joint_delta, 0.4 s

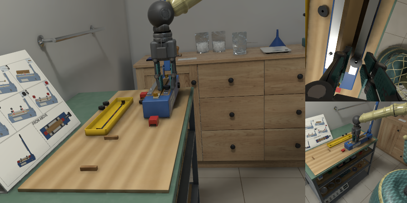R joints 139 22 39 98 135 64 121, 751 -106 102, 0 0 -100, -97 -23 0, 31. Torso joints 421. Base. Camera 331 888 353, 42 -87 -28, -91 -41 -10

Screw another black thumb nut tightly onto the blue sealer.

R499508513496494516452500 B500500500
